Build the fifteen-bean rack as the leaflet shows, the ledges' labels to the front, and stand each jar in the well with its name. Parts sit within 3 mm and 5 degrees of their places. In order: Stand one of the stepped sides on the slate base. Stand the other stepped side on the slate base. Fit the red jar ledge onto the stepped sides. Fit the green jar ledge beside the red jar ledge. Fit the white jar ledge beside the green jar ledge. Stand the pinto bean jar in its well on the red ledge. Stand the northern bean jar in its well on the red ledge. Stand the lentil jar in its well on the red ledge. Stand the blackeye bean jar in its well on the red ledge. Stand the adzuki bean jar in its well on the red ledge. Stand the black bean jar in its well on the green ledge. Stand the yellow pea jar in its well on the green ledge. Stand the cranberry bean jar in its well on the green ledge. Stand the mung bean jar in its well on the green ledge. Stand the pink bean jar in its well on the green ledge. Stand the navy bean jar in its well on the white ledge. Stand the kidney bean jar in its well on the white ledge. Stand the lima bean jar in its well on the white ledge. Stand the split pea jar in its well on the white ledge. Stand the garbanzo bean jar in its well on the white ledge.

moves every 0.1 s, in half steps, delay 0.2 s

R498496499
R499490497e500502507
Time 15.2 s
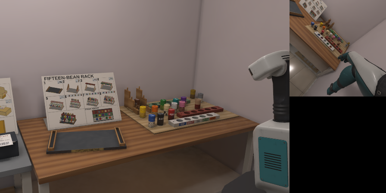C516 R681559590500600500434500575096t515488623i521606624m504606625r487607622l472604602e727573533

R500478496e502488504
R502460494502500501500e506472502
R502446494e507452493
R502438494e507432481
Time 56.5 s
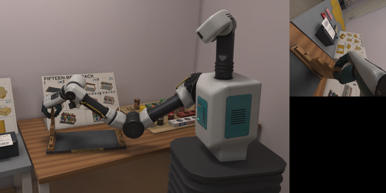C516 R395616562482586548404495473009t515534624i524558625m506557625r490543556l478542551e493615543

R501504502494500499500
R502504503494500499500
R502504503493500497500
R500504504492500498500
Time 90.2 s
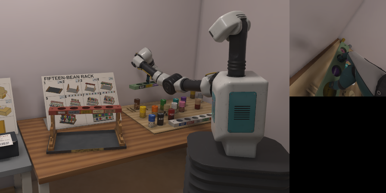C516 R513604699495600507575499566072t515504625i522591626m507590625r490542556l478542551e540586617

R415492427499486502500
R418490424500486500500
R420488421502484501500i502491501m498488499r500501499
R423486417502484501500
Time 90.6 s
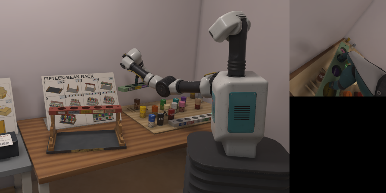C516 R494604685494600506568500574071t515504625i522591626m507590625r490542556l478542551e530587608

R427486416499486502500
R429484412499486502500
R432480409500486503500
R436480410500486503500
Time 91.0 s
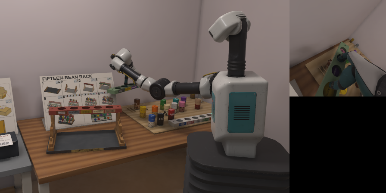C516 R478602668493600505559500581072t515504625i523591626m507591626r490543556l478542550e522587597

R444480419500486503500
R458484438500488503500
R474488462
R491492482500498500500
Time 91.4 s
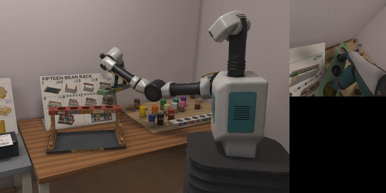C516 R465599651491599505551500586072t515504625i523591626m507591626r490543556l478542550e517587587

hold
hold
hold
hold
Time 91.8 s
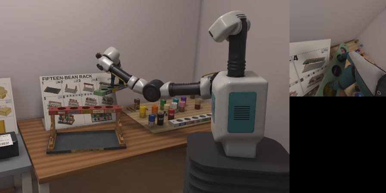C516 R463598648491599505550500587072t515504625i523591626m507591626r490543556l478542550e516586586

hold
hold
R503496500
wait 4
R503494497 B501502499
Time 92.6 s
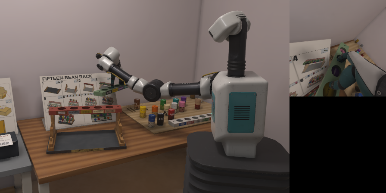C516 R463598649491599505550500587071t515504625i523591626m507590626r490543556l478542550e516586586

B503507496
B505512494
B506517492
B508521489
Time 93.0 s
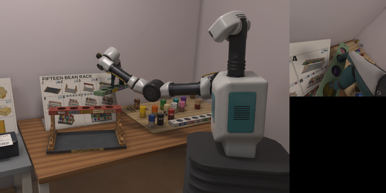C516 R463599648491599505550500586071t515504625i523591626m507590626r490543556l478542550e515586584

B511526486
B513530484
B514534482
B516538480
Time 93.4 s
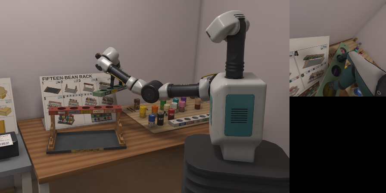C516 R463598643491599505553500585071t515504625i523591626m507590626r490543556l478542550e513586577

B518542478
B520547476
B521550474
B522554472
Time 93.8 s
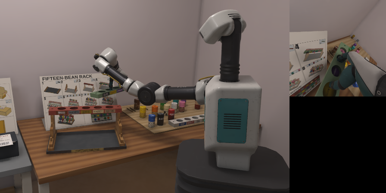C516 R462598635491599506559500581071t515504625i523591626m507590626r490543556l478542550e508586565

B523556471
B525559469
B526561468
B527562467
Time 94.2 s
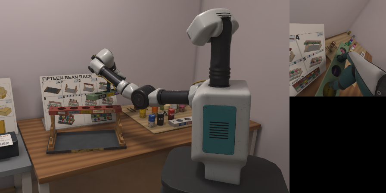C516 R461598623492599507565500576071t515504625i523591626m507590626r490543556l478542550e500586549

B528563466
Ri503490500m497488498 B528565466
B529567465
B529568464
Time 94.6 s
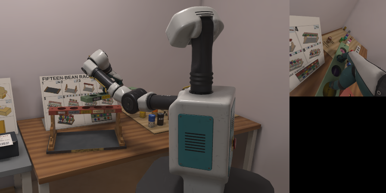C516 R458598610493599508573500569071t515504625i523591626m507590626r490543556l478542550e490586532

B529569464
B529568465
B530567464
B529566465
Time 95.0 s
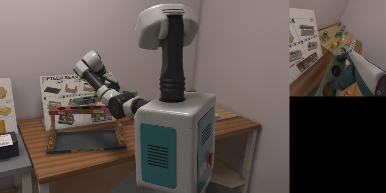C516 R454598595494599508580500560071t515504625i523591626m507590625r490543556l478542550e476586515

B528565466
B527564466
B527563467
B526560469
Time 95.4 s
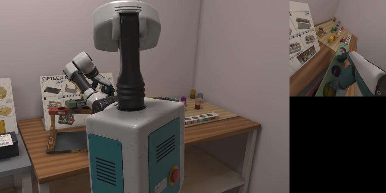C516 R448598583494599509586500551071t515504625i523591626m507590625r490543556l478542550e462586501

B525559469
B524555470
B523553472
B520549475
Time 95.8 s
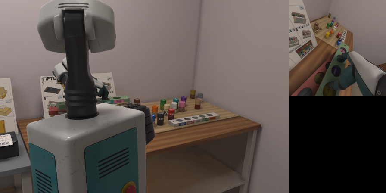C516 R441598572495599509590500543071t515504625i523591626m507590625r490543556l478542550e448586489

B519546476
B518542478
B516538480
B514534482
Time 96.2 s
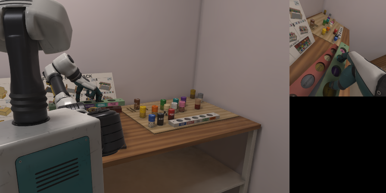C516 R435598563496599510593500536071t515504625i523591626m507590625r490543556l478542550e436586481

B512530484
B510526486
B509521489
B507517491
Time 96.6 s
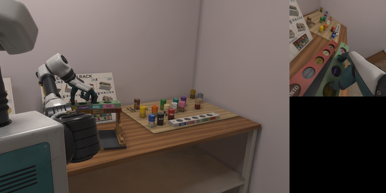C516 R431598558497599510595500531071t515504625i523591626m507590625r490543556l478542550e428586475

B505511494
Rt502522499m496489499 B503507497
hold
hold
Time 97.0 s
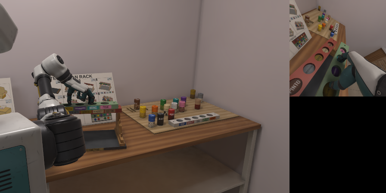C516 R429598556497599510596500528071t515504625i523591626m507590625r490543556l478542550e424586474

R508508499502502500500
R512524505
R521544514504504502500
R528554520506506501500
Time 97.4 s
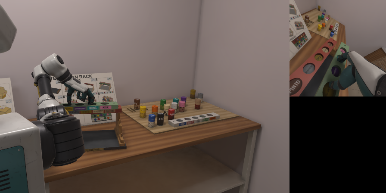C516 R430600556497599511596500527072t515504625i523591626m506590625r490543556l478542550e425588474

R528556524506506501500
R518544524504504502500
R510528517504504500500
R503514508
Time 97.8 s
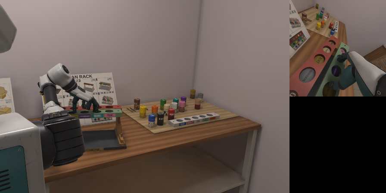C516 R435612561496599514597500524072t515504625i523591626m506590625r490543556l478542550e428591474

hold
hold
hold
R500496496
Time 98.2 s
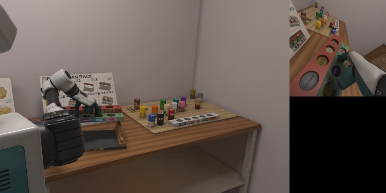C516 R435615564497599515597500523072t515504625i523591626m506590625r490543556l478542550e428590474

R500500496500498500500
R500502496
R499504494
R500506496t500521499
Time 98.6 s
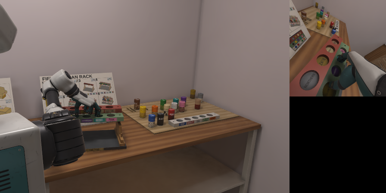C516 R435616564497599515597500524072t515504625i523591626m506590625r490543556l478542550e429591474

R500506496
R500506496
R500506496
R500506496
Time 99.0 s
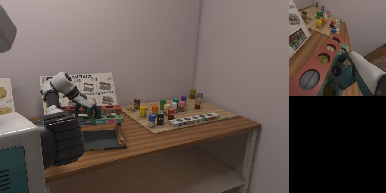C516 R435618564497599515597500524072t515504625i523591626m506590625r490543556l478542550e429592474

R502506496
R499506494
R500506496
R500502496
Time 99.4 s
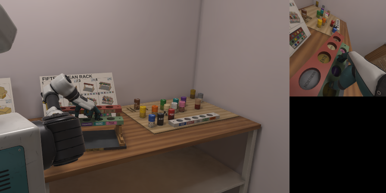C516 R435621564497599515597500524072t515504625i523591626m506590625r490543556l478542550e429593473

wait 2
R502500496t500511500i502495500m499494499
Rt500501500i500500501m500500501
Rt500498500i500502500m500502500
Rt500496500i500504500m499504500
Rt500492500i501508499m499508499r500499502l500499501
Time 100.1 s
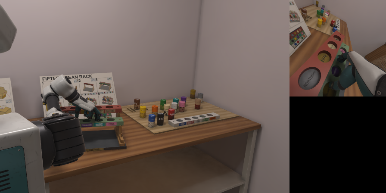C516 R435621564497599515597500524074t515503624i523592626m507591626r490543556l478542550e429593473

Ri501508500m499509500r500497503l501498505
Rt500496500i501503500m500508500r500498506l500499504
R500496496m500505500r500499504l501498504
R500484496l500499504
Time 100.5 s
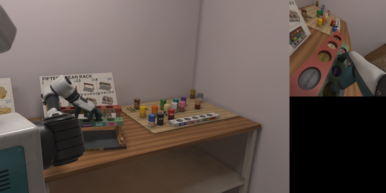C516 R435622564497599515597500524091t515495624i524602625m506599625r490541558l478540553e429594473

R500464496r500500502l501499504
R522450496500498502500m500498500r500500502l500501503
R560452497500496500500m500497500r500500502l501500502
R594464498500494500500i500501500m500498500r500500502
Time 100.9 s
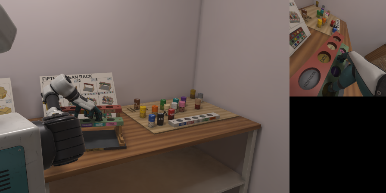C516 R435618564497599515597500524091t515494624i524599626m506602625r490540562l479539558e430592474

R612478498498492500500t500499500r500500502
R618486499498490500500r500500502
R620490497498490498500
R618490497500492498500
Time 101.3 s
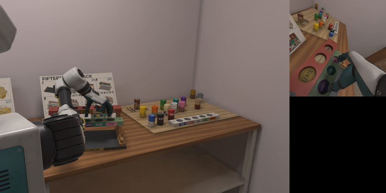C516 R454612564495599514596500529091t515494624i524600626m506600625r490540565l479539560e445596476

R616488498500492498500
R618488497498492500500
R618488497498490500500
R618490497498490498500
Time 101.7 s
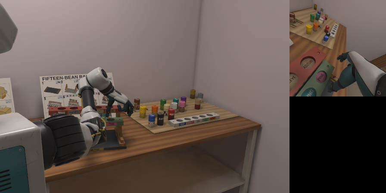C516 R479611564496599512594500535092t515493624i524600626m506600625r490540566l479539560e463597476

R618490497500492498500
R620490497500492500500
R616488498500492500500
R604488497500492498500
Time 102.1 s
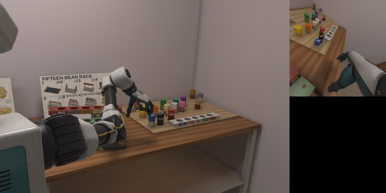C516 R504610565495599510591500541092t515493624i524600626m506600625r490540566l479539560e478592474

R582490497500494498500
R550494498
R520494496
hold
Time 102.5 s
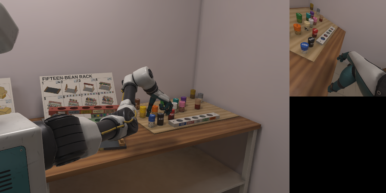C516 R523609565494599509589501545092t515493624i524600626m506600625r490540566l479539560e482585475

R499496494
R499498494500500500500
hold
hold
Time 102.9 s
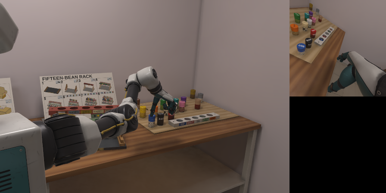C516 R525609566495599509589500545092t515493624i524600626m506600625r490540566l479539560e482584475

hold
hold
R497496490
hold
hold
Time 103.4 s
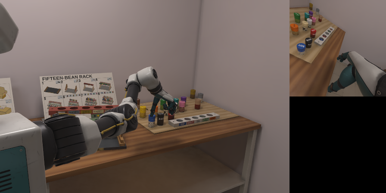C516 R525609566495599509589501546092t515493624i524600626m506600625r490540566l479539560e482584475

R497494492
hold
hold
hold
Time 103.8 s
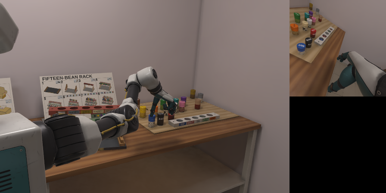C516 R524609565495599509589500545092t515493624i524600626m506600625r490540566l479539560e483585474

B501498500
B501492500
B501486501
R504502498 B502480502
B503475502
